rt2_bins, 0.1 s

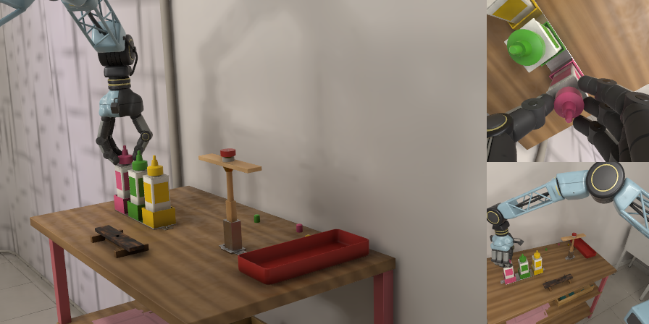R 679 597 160, 0 -1 -100, -87 49 0, 35, tips 0 -29 176, 30 21 178, 0 29 179, -30 19 177. Camera 165 -1229 516, 42 88 -21, 90 -44 -5

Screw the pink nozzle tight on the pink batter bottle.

0 128 128 129 129 127 93 221 128 128 128 128 128 128 128 128 128 128 128 128
